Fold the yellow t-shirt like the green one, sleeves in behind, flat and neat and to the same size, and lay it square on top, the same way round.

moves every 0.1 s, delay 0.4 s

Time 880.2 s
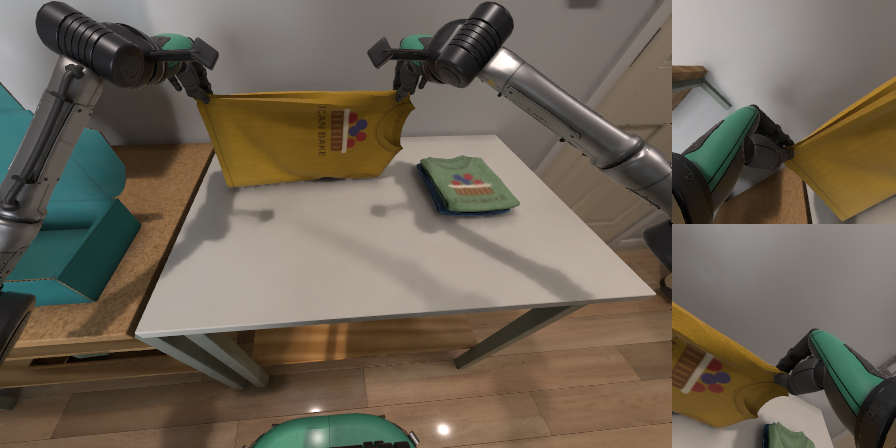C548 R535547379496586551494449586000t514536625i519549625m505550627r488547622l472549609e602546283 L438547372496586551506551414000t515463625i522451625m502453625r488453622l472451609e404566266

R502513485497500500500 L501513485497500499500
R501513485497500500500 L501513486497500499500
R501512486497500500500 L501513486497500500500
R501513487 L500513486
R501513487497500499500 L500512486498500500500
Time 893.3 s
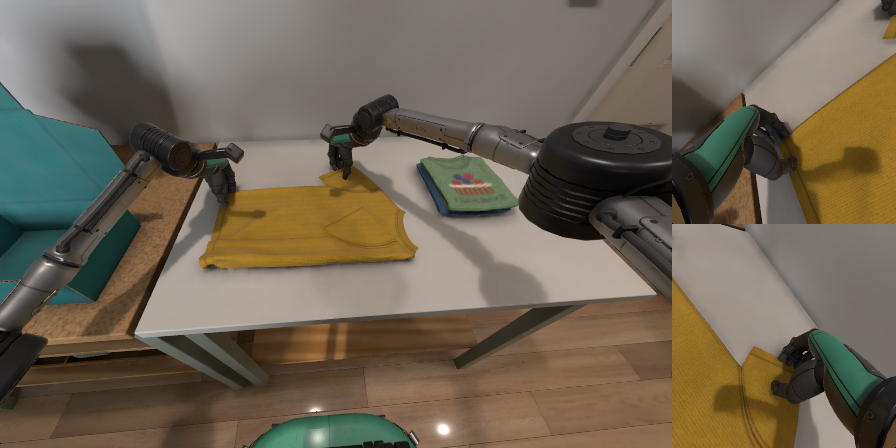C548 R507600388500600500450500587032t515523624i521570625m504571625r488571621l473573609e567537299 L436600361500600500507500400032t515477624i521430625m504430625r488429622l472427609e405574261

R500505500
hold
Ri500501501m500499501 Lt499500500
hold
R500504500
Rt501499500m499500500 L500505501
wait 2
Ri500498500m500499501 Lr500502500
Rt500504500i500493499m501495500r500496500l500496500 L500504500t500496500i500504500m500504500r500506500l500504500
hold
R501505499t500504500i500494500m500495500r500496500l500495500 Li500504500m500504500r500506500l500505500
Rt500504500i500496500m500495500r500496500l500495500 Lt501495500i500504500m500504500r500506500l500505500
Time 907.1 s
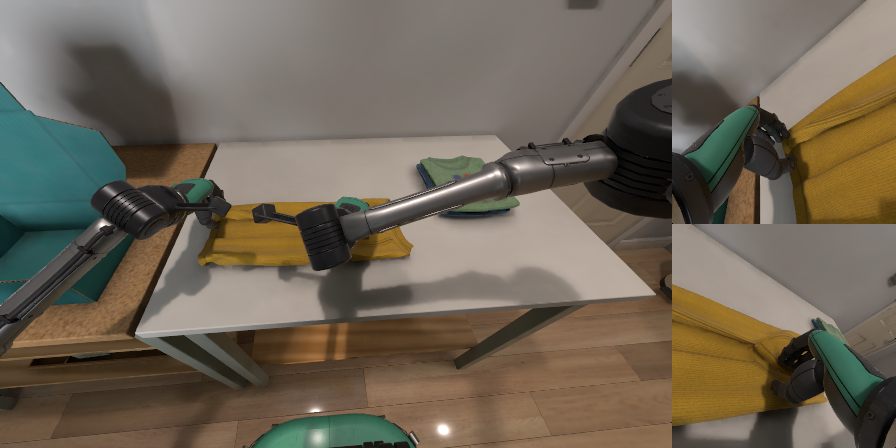C548 R509596328507598518534480592030t515524624i521569626m504569625r488570621l472572609e578527297 L437598342499598522507522403030t515476624i521431625m504430625r488430621l472428609e393576238

R499499496493500502500 L501498496493500500500
R499499495493500502500 L501499496494501500500
R498499495494500502500 L500499496494501500500
R498499495495500502500 L500499495494500499500
R498499494495500502500 L501498495495500499500
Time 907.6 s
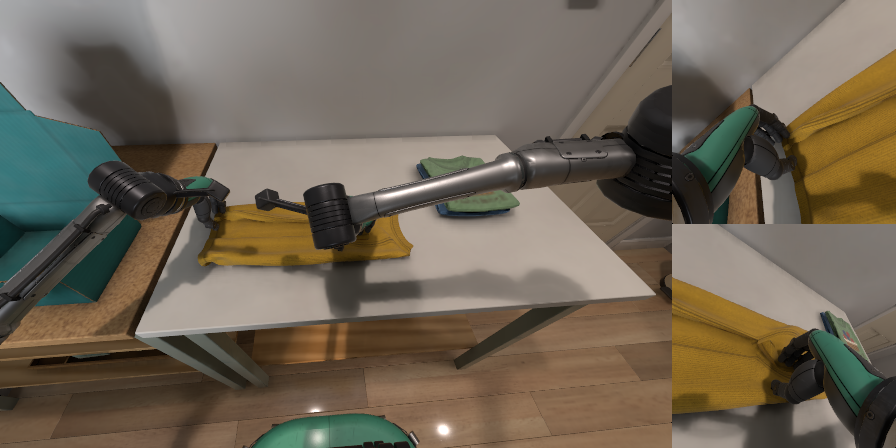C548 R508596327502600506534494594030t515524624i521569626m504569625r488570621l472572609e581527296 L437597340500600508507508401030t515476624i521431625m504430625r488430621l472428609e395575243

R498498494495500502500 L501498495496500500500
R498498494496500502500 L500499495496500500500
R498499494497500501500 L500500495497500500500
R498499495497500501500 L500500495498500500500
R498499495 L500499495498500500500
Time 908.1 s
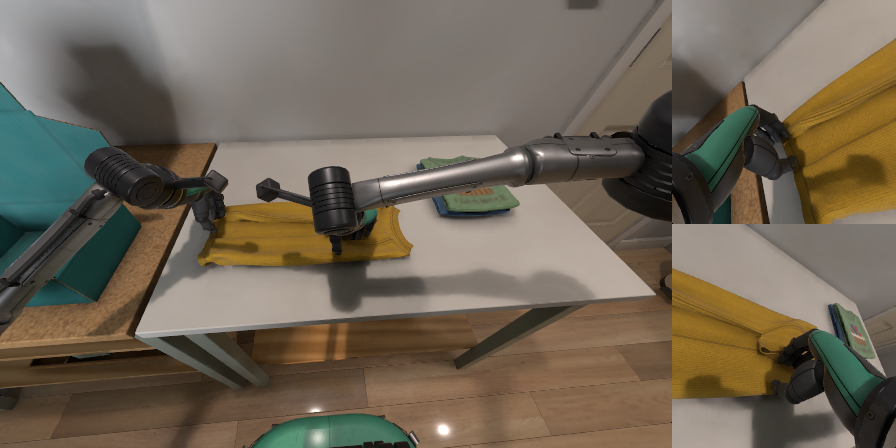C548 R507596324499600496534504594030t515524624i521569626m504569625r488570621l472572609e582527295 L437597338501600499507499400030t515476624i521431625m504430625r488430621l472428609e395574245

hold
R500500499499500500500
R500500500
hold
hold
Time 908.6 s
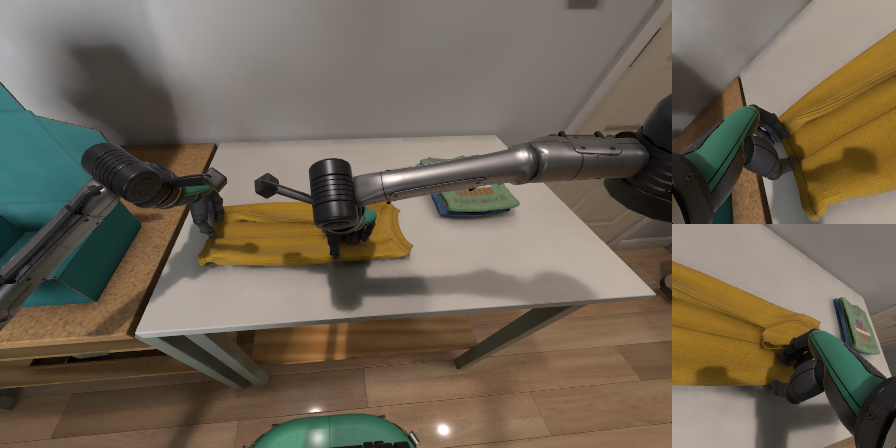C548 R506595321497599490534510594030t515524624i521569626m504569625r488570621l472572609e583527295 L437597335501600493507493400030t515476624i521431625m504430625r488430621l472428609e395574246

hold
R501493499501499500500 L500493498501502500500
R502485499502498500500 L499486497501504500500e493492500
R503481499502498500500 L498482496501506501500
R504480500502498500500 L497482495501507501500
R507480501502496499500 L497482494502509500500
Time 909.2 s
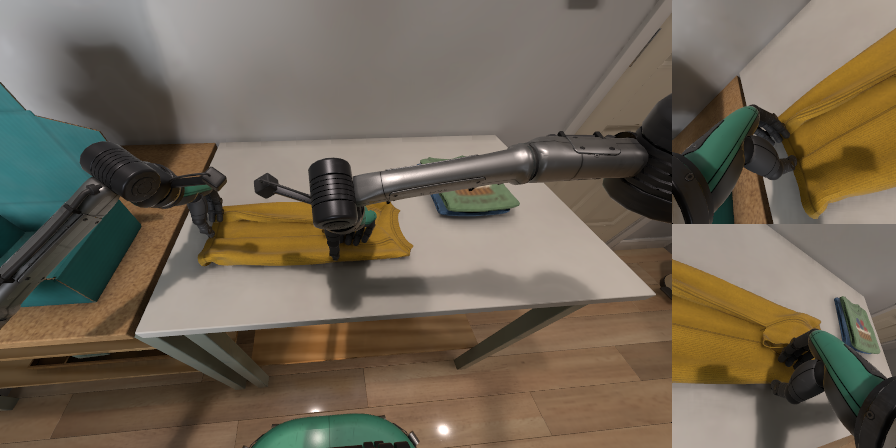C548 R506595321497599490534511594030t515524624i521569626m504569625r488570621l472572609e583527295 L437597335501600493506493400030t515476624i521431625m504430625r488430621l472428609e395574245

R510481503503495499500 L496483493502511499500
R513481505503494499500 L494484492502513499500
R516480508503493499500 L494485491502514500500
R520481510503493499500 L493485491502514500500
R523482512503493500500 L492486491501515499500
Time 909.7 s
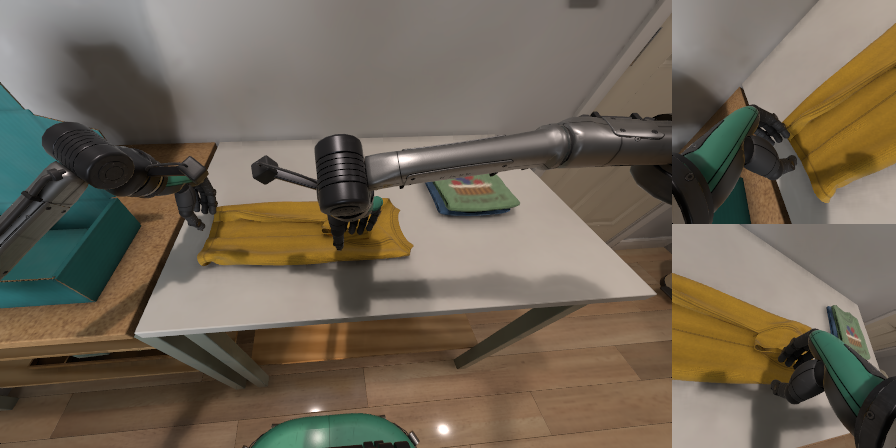C548 R509585321498600494528507596030t515524624i521569626m504569625r488570621l472572609e588522293 L436587332499600496493496400030t515476624i521431625m504430625r488430621l472428609e390569243

R524484513503492500500 L493487492501516499500
R524484514502492500500 L493488493501516500500
R525485514501493500500 L494490494500516500500
R525485515500493500500 L494490494500516500500
R524486515500494500500 L495491494500515500500
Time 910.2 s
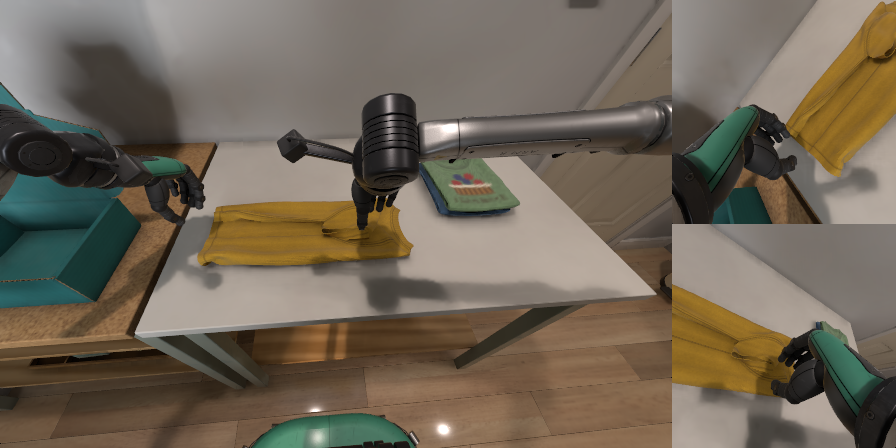C548 R519575326499600499516501599030t515524624i521569626m504569625r488570621l472572609e601519285 L432579328500600500466500406030t515476624i521431625m504430625r488430621l472428609e385563238

R523487515500495500500 L495492495499514500500
R523489515500495500500e513497485 L496493496499513500500
R522490514500495500500e513498485 L497494496500512499500
R520491513501496500500 L497495497500511499500
R518493512501496500500 L497496497500510500500
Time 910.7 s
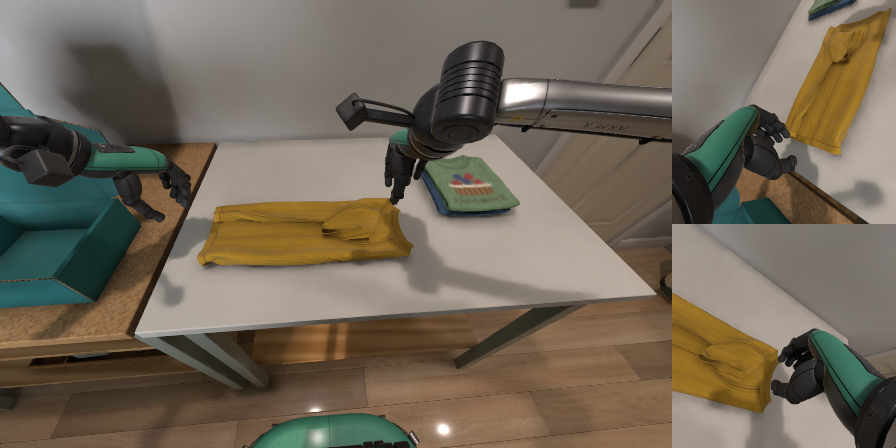C548 R531568333500600500504500600030t515524624i521569626m504569625r488570621l472572609e610519277 L430574325499600501443500418030t515476624i521431625m504430625r488430621l472428609e383561236

R515494510500497500500 L498497498500508500500
R512496508500498500500 L499498498499506500500
R507497505
R503499502 L500499500500501500500
hold
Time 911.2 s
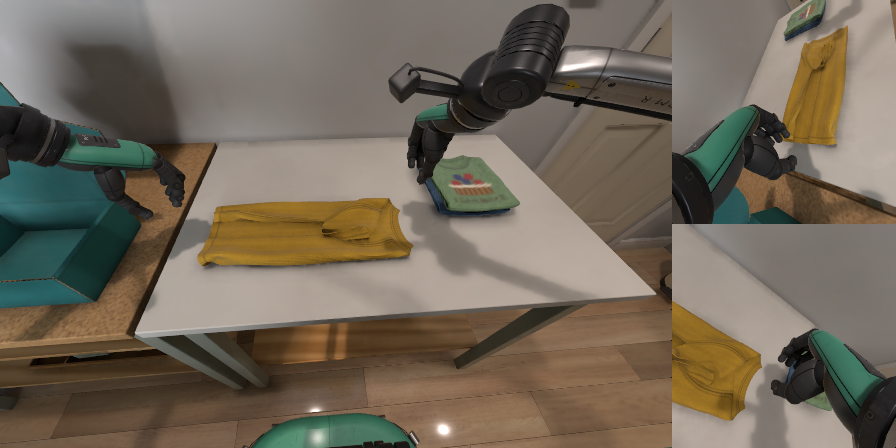C548 R543563341500600501494499600030t515524624i521569626m504569625r488570621l472572609e616520269 L428571323500600501425501434030t515476624i521431625m504430625r488430621l472428609e383560238

hold
hold
hold
hold
hold
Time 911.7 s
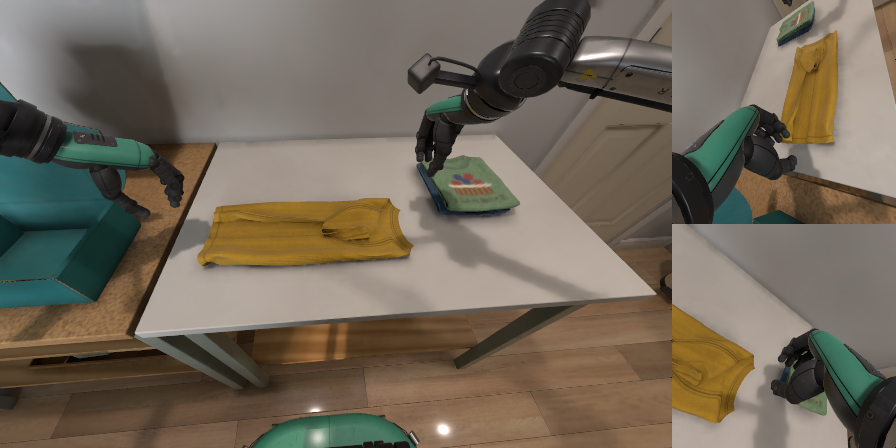C548 R545562343500600501493499600030t515524624i521569626m504569625r488570621l472572609e617520269 L428571323500600500422500437030t515476624i521431625m504430625r488430621l472428609e384560239

L500501500
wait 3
R495503500t500505500i500494500m500495500r500495500l500495500
R491508500500501500500
R487512501500502500500i500494500m500495500r500495500l500495500
R484514501499502500500t500504500i500494500m500495500r500495500l500495500
R482515501500503500500t500504500i500494500m500495500r500495500l500495500
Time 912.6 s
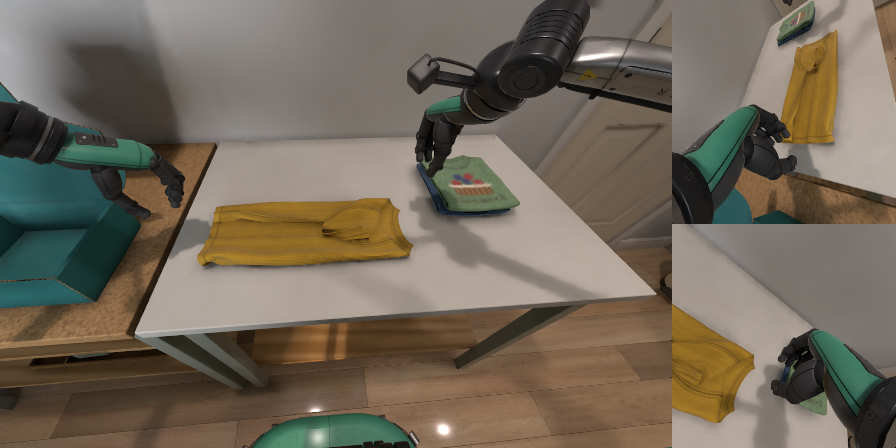C548 R545562343500600501493499600030t515524624i521569626m504569625r488570621l472572609e617520269 L428571323500600500422500437030t515476624i521431625m504430625r488430621l472428609e384560239

R480517501500503500500i500494500m500495500r500495500l500495500
R478520501500503500500t500504500m500495500r500495500l500495500
R477522500500503500500t500504500
R477523499500504500500t500504500
R477523499500504500500t500502499i500499499
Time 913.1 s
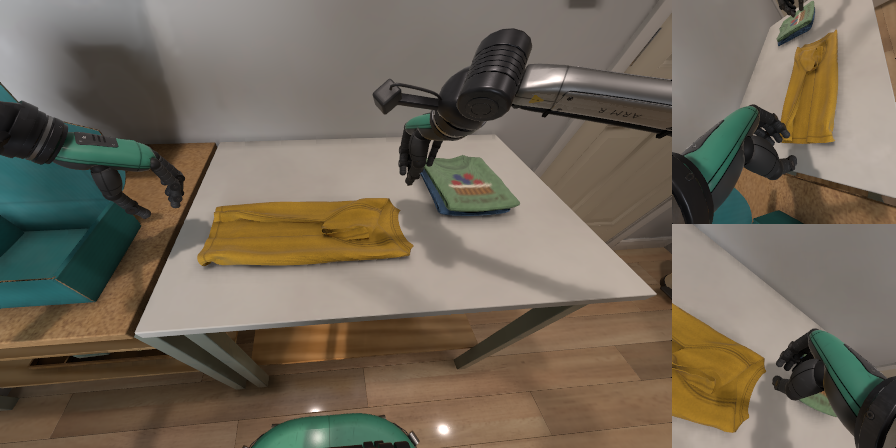C548 R536570344500600500498500600012t515532624i521558626m504560625r488560621l472562609e611521276 L428571323500600500422500437030t515476624i521431625m504430625r488430621l472428609e384560239

R477523498500504500500t500506498i500497498m500498499
R477523498500504500500t499500500i500500499m499500500e478504516
R478522498500504500500t500504500i500499500m500499500
R481521497501504500500t501507498i500497499m500498499
R486520496t501512496i500494498m500497499
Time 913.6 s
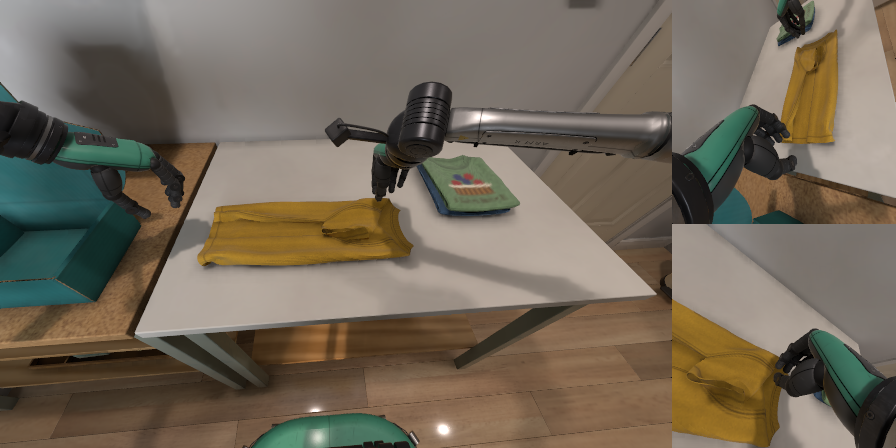C548 R523583343500600499505501600003t516537623i521554625m504556625r488557621l472559609e601524285 L428571323500600500422500437030t515476624i521431625m504430625r488430621l472428609e384560239

R490516496500501500500t499497501i500503501m500501500
R494513493
R497510491t500495502
R499506493 L500499499
hold
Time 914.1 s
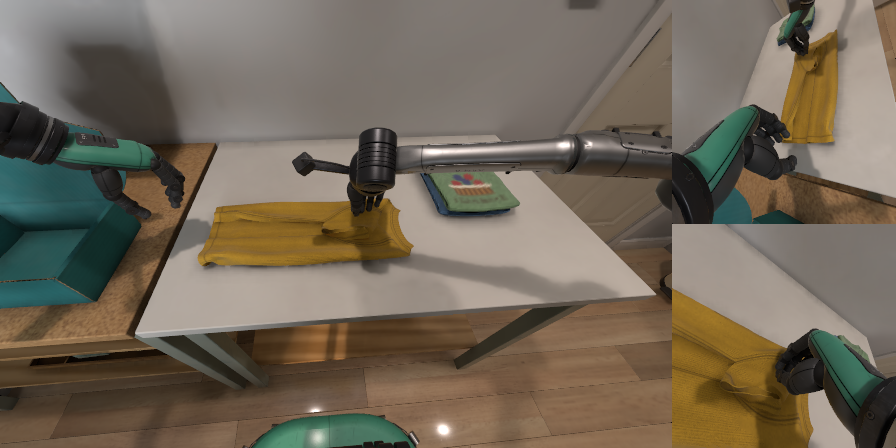C548 R515593342500600500510500600000t515543622i521553624m504554624r488557621l472559609e593527291 L428571323500600500422500437030t515476624i521431625m504430625r488430621l472428609e384560239

hold
hold
R500499498
R500499495
R501500493
R501500492
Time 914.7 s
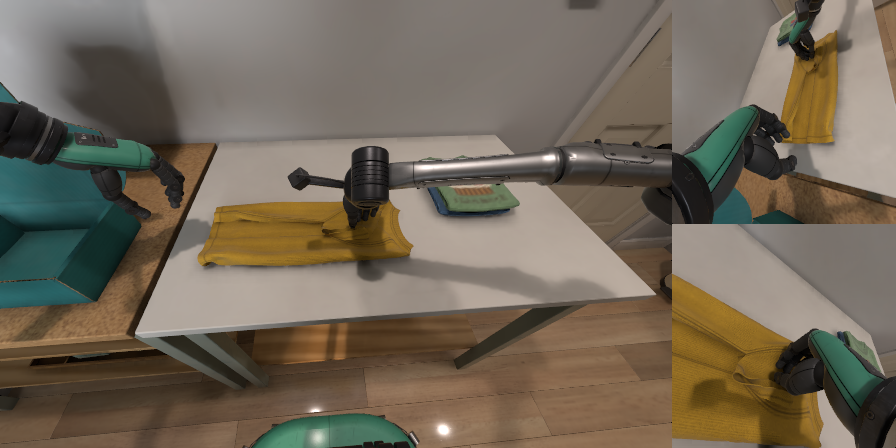C548 R513597340500600500510500599004t515538624i521556625m504556625r488557621l472559609e591529292 L428571323500600500422500437030t515476624i521431625m504430625r488430621l472428609e384560239

R501500491500501500500
R501499491
R500500491
R500500491
R501500490
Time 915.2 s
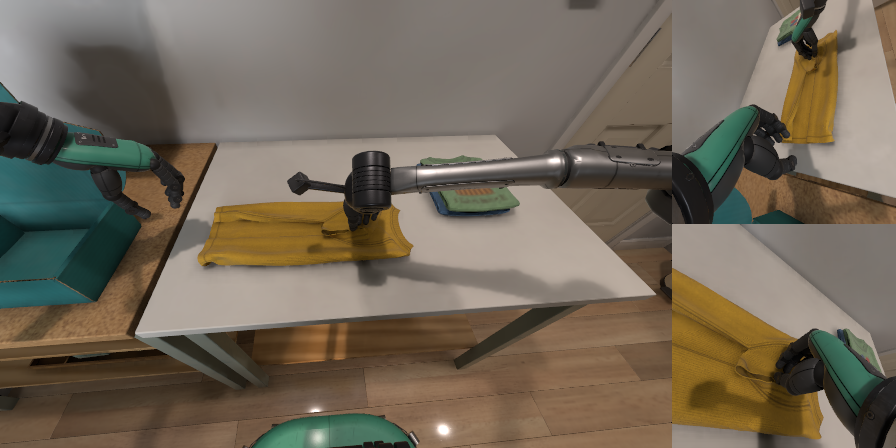C548 R514597336500600500511500599004t515538624i521556625m504556625r488557621l472559609e592529291 L428571323500600500422500437030t515476624i521431625m504430625r488430621l472428609e384560239

R501500490
R500500490
R500500490
R500500491
R500500492
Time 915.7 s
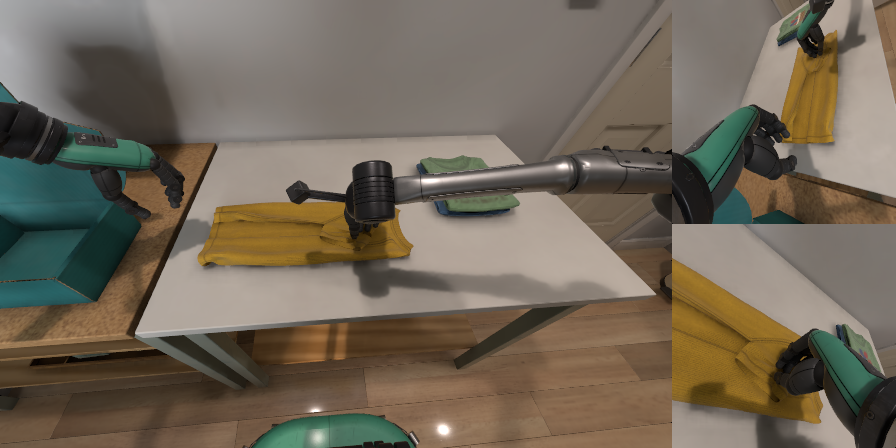C548 R514597331500600500511500599004t515538624i521556625m504556625r488557621l472559609e593529290 L428571323500600500422500437030t515476624i521431625m504430625r488430621l472428609e384560239

R500500493
R500499494
hold
hold
R501500500
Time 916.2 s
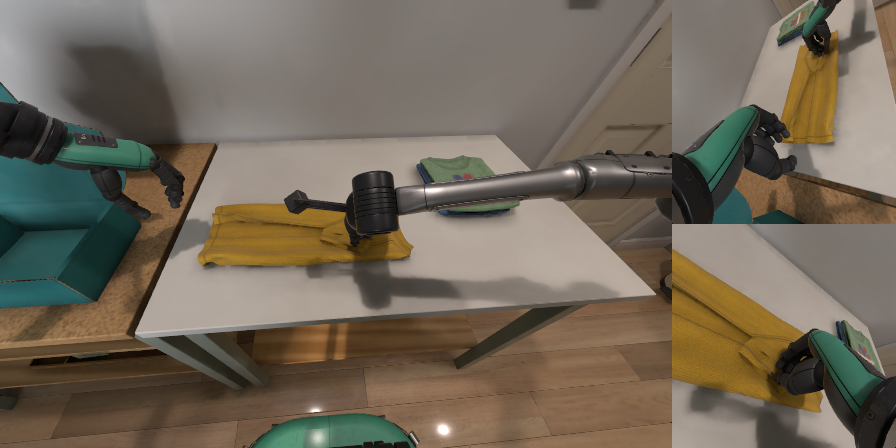C548 R514597327500600500511500599004t515538624i521557625m504556625r488557621l472559609e594529290 L428571323500600500422500437030t515476624i521431625m504430625r488430621l472428609e384560239

hold
hold
hold
hold
hold
hold
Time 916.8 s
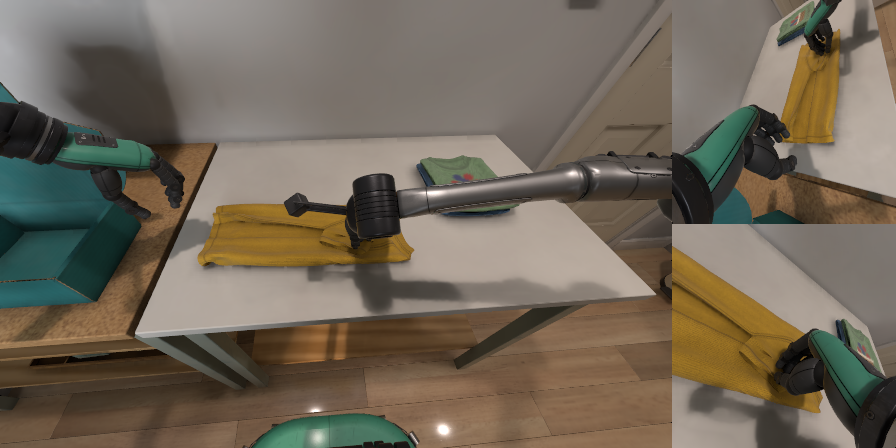C548 R514597326500600500511500599004t515538624i521557625m504556625r488557621l472559609e594529290 L428571323500600500422500437030t515476624i521431625m504430625r488430621l472428609e384560239

R500501500
hold
R500502500
hold
R500502499
hold
R500502500
R500502500
hold
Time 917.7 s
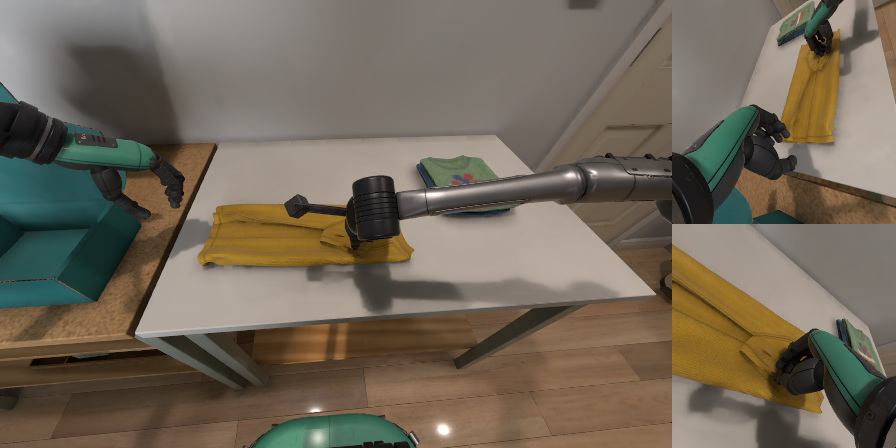C548 R514598326500600500511500599004t515538624i521557625m504556625r488557621l472559609e594530290 L428571323500600500422500437030t515476624i521431625m504430625r488430621l472428609e384560239

hold
R500501500
R500502500t500499500
hold
Rm500500501
hold
Ri501500500
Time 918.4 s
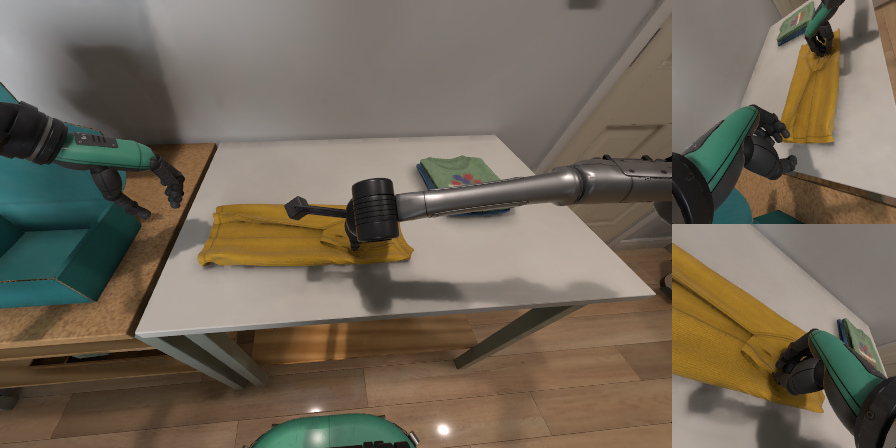C548 R514598326500600500511500599004t515538624i521556625m504556625r488557621l472559609e594530290 L428571323500600500422500437030t515476624i521431625m504430625r488430621l472428609e384560239

R500498500t500495500i501504500m500505500r500504500l500504500
R500492500t500488500i501511500m500513500r500509500l500508500
R500486500t500483500i500517500m500516500r500512500l499512500
R500479501t500488500i500512500m500511500l500509500
R501475502500499500500t500496500i499504500m500503500
R502472505500498500500t500502500m500499500l501502500
R504470509500496500500i500498500
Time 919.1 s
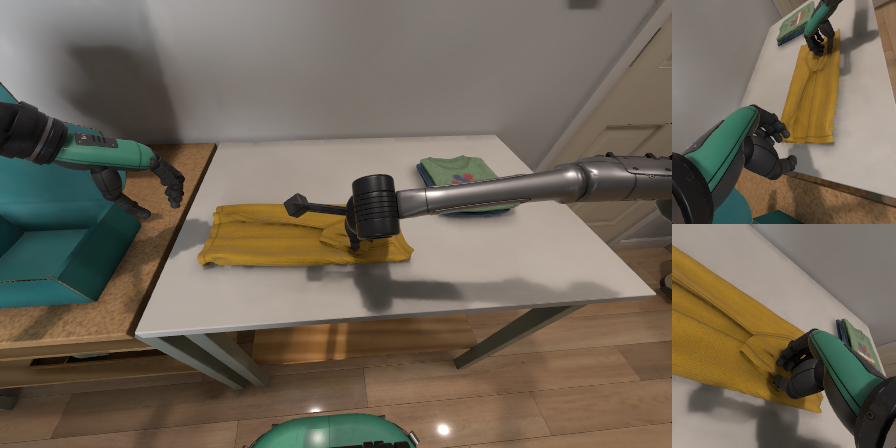C548 R514596326500600500511500599025t515527624i522566625m504567625r488565621l472566609e594529290 L428571323500600500422500437030t515476624i521431625m504430625r488430621l472428609e384560239

R508469514500494500500m500499500
R510469517500493500500i500499500
R510469519500493500500
R509471519500493500500
R508472520501493500500
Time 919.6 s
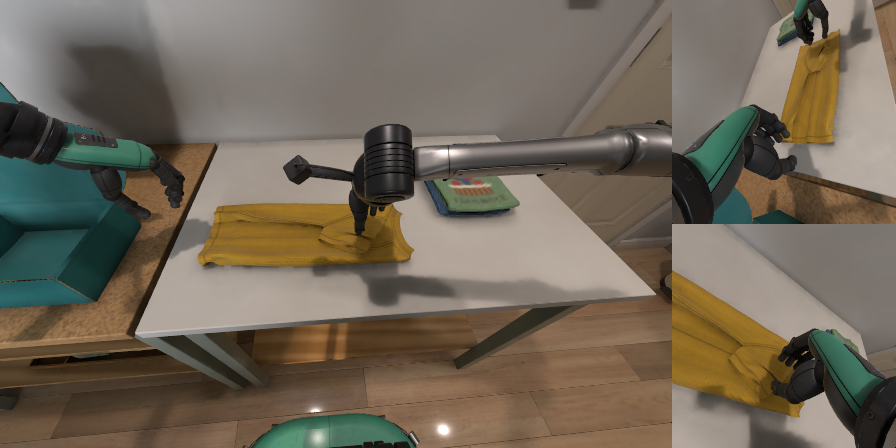C548 R516581330500600500505500600031t515524624i521570625m504570625r488569621l473572609e598523287 L428571323500600500422500437030t515476624i521431625m504430625r488430621l472428609e384560239

R507475520501493500500
R506478519500494500500
R505482517500494500500
R504485514500495500500
R503489511500497501500
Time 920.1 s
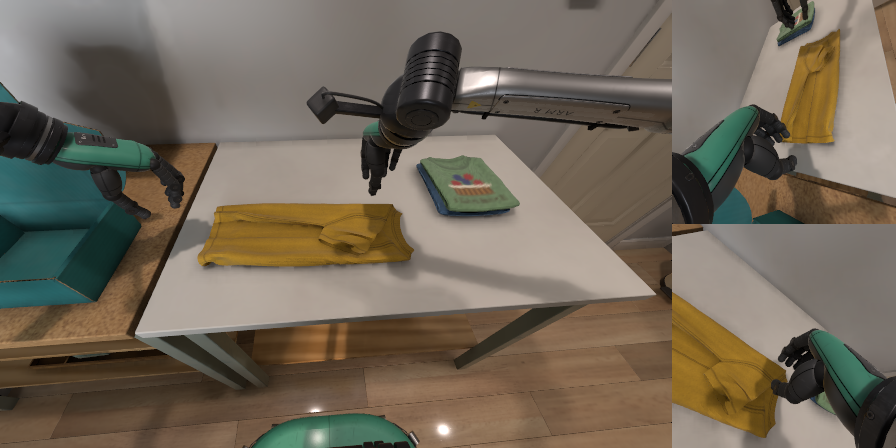C548 R521566340500600500492500600030t515524624i521569625m504569625r488569621l473572609e602519283 L428571323500600500422500437030t515476624i521431625m504430625r488430621l472428609e384560239

R501494506
R500498501501499500500
hold
R500500500500500500500
R500500500
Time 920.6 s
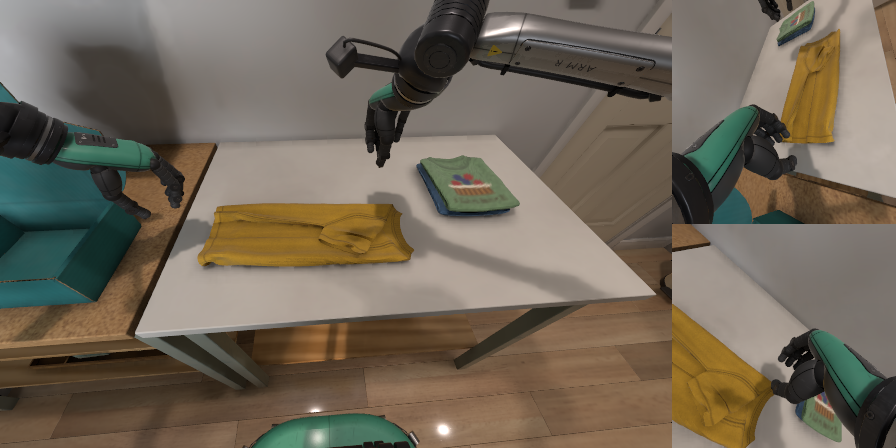C548 R522559347500600499485500599030t515524624i521569625m504569625r488569621l473572609e602518283 L428571323500600500422500437030t515476624i521431625m504430625r488430621l472428609e384560239

hold
L501500500
L503500501500501500500 B500500502
L505499503 B500500506
L507499505500502500500 B500500509
L510500507500503500500 B500500512
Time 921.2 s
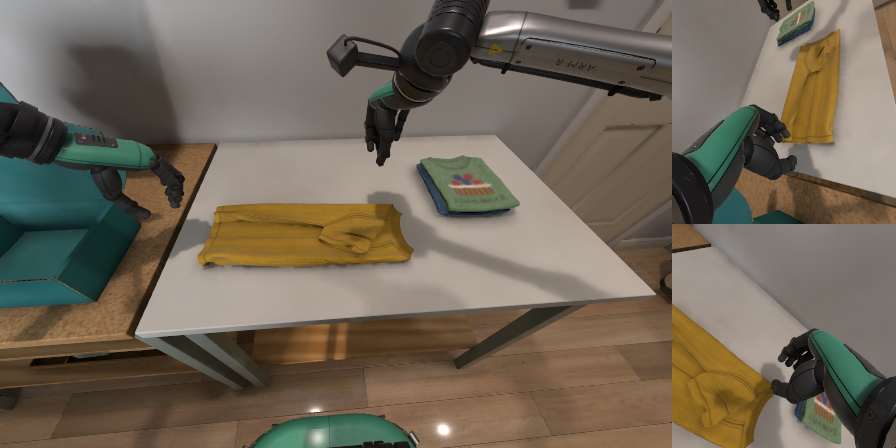C548 R522559347500600500484500599030t515524624i521569625m504569625r488569621l473572609e602518283 L428571323500600500422500437030t515476624i521431625m504430625r488430621l472428609e384560239

L513500508500503500500 B500500515
L515499509500503500500 B500500518
L517499509500504500500 B500500519
L518500509501504500500 B500500521
L519500510501504500500 B500500522
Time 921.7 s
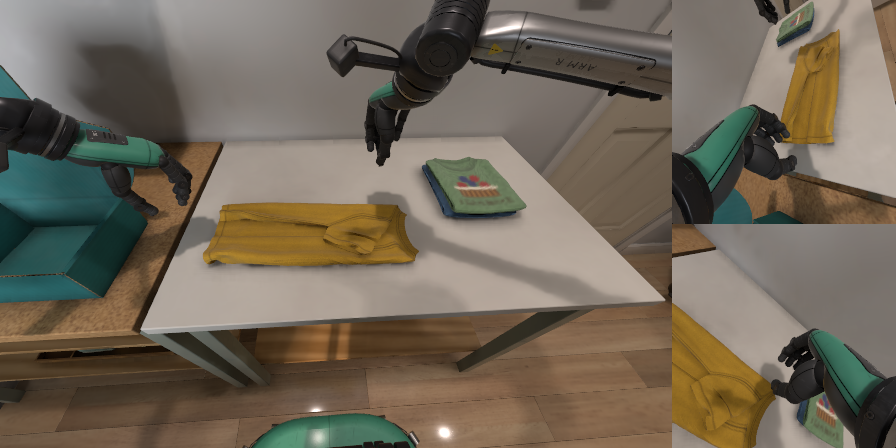C548 R522559347500600500484500599030t515524624i521569625m504569625r488569621l473572609e602518284 L432571325500600500420500440030t515476624i521431625m504430625r488430621l472428609e386562243

L519499509500504500500 B500500523
L520499509500505500500 B500500522
L519500508500505500500 B500500521
L518500508501504500500 B500500520
L516499507501503500500 B500500518
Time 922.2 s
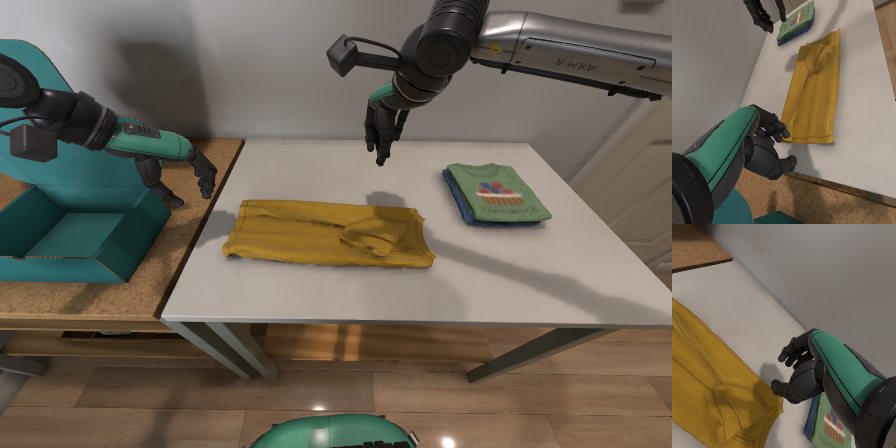C548 R522559347500600500484500599030t515524624i521569625m504569625r488569621l473572609e602518284 L441571330500600500416500446030t515476624i521431625m504430625r488430621l472428609e392563252

L514499505500503500500 B500500516
L511499504500502500500 B500500513
L509500503500502500500 B500500510
L506500502 B500500507
hold
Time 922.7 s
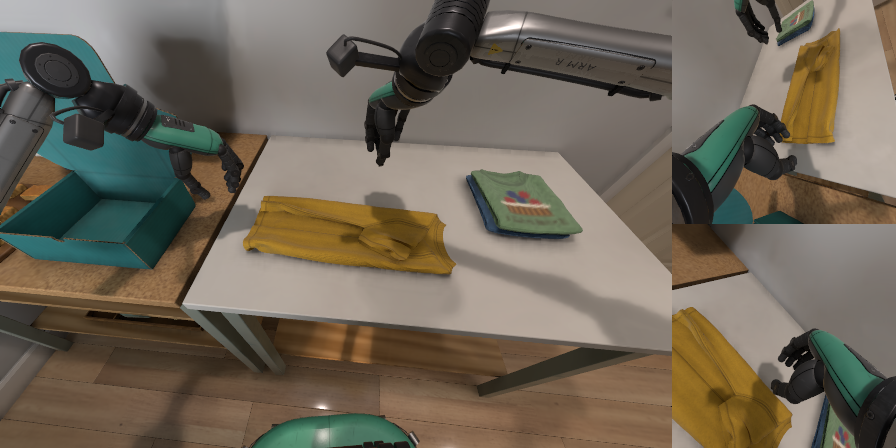C548 R522559347500600500484500599030t515524624i521569625m504569625r488569621l473572609e602518283 L450571334500600500412500452030t515476624i521431625m504430625r488430621l472428609e397564260

hold
hold
hold
R497500499499500502500
R492502497498501506500
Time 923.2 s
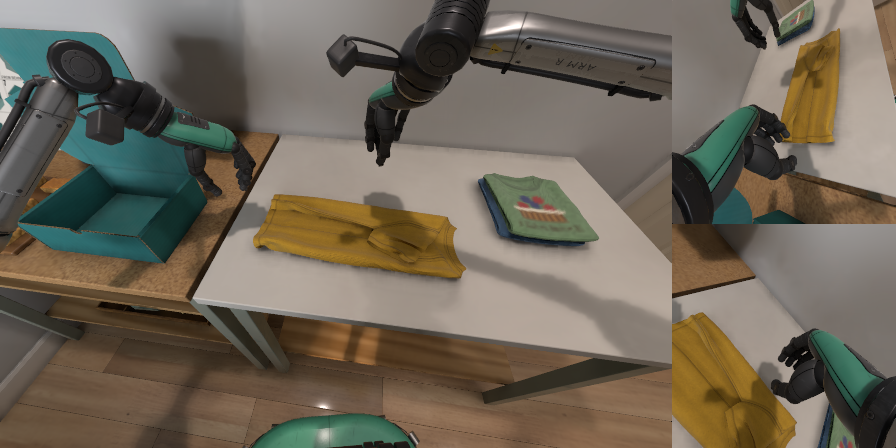C548 R522559347500600500484500599030t515524624i521569625m504569625r488569621l473572609e602518283 L454571336500600500411500454030t515476624i521431625m504430625r488430621l472428609e400564263

R485503495496502510500
R479504492493503515500
R472503490490505520500
R467501488487507525500
R463497486484508530500
R460492486480510534500
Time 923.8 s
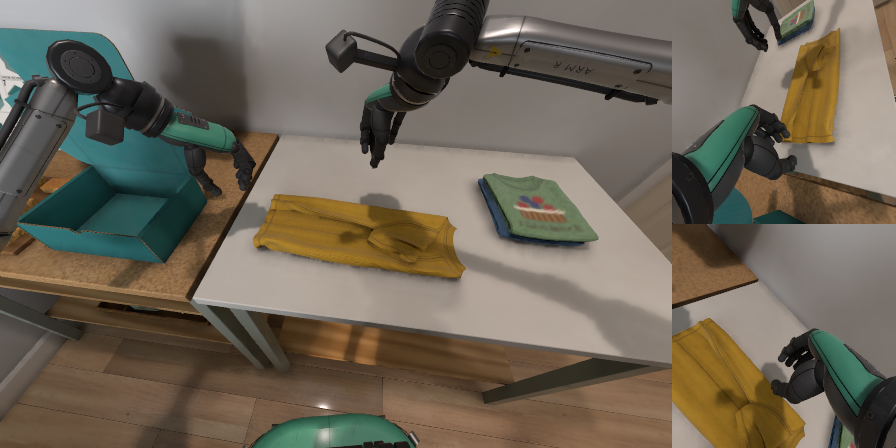C548 R517560345489599495486503599030t515524624i521569625m504569625r488569621l473572609e602520284 L454571336500600500411500454030t515476624i521431625m504430625r488430621l472428609e399564263

R459485487475512537500e499517502
R460478488470515540500
R464470493466517543500
R472463501460519546500
R483457511455520548500
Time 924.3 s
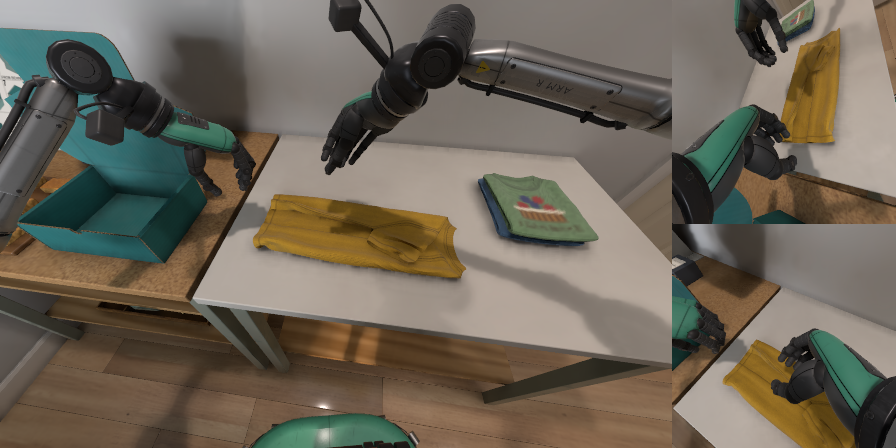C548 R498558338445580477493523597030t515524624i521569625m504569625r488569621l473572609e602527285 L454571336500600500411500454030t515476624i521431625m504430625r488430621l472428609e399564263

R495456522450521550500
R509459533445521551500
R519467540442520552500
R518477538445516550500
R509487529449512548500
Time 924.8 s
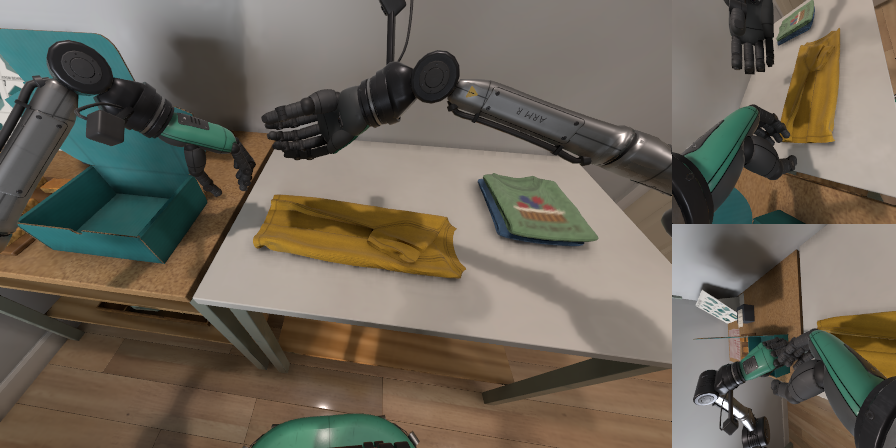C548 R479536338403485481476576560030t515524624i521569625m504569625r488569621l473572609e601542285 L454571336500600500411500454030t515476624i521431625m504430625r488430621l472428609e399564263

R501495520452509547500e483523504
R499503515453507547500e481521504
R501511513453506549500e480519504
R503519510453505550500e480518503
R504523508456507547500e479515504
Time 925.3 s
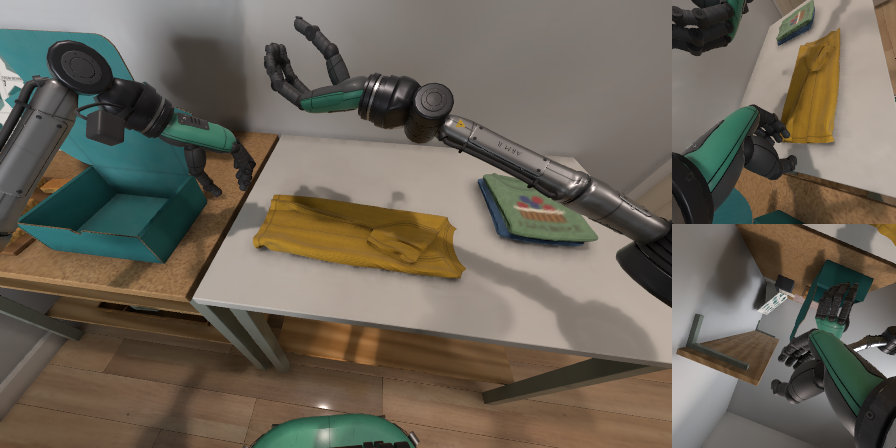C548 R487520359454432556417556499030t515524624i521569625m504569625r488569621l473572609e596554284 L454571336500600500411500454030t515476624i521431625m504430625r488430621l472428609e399564263

R503514511464510533500
R499502512475510513500e481491513
R495494510482508499500e483483515
R493493506484504492500e484480514
R492497502483501490500e486481512
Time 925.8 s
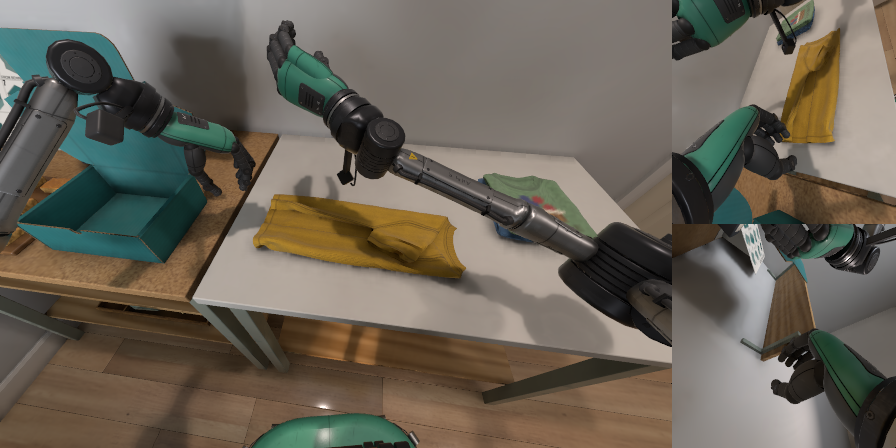C548 R491530367505485599405468500030t515524624i521569625m504569625r488569621l473572609e586561287 L454571336500600500411500454030t515476624i521431625m504430625r488430621l472428609e399564263

R494505499482499490500e489484509
R497514498481497490500e493490505
R500518496480495491500e495494503
R500518493481493492500e496496502
R500518491481493494500e497497502
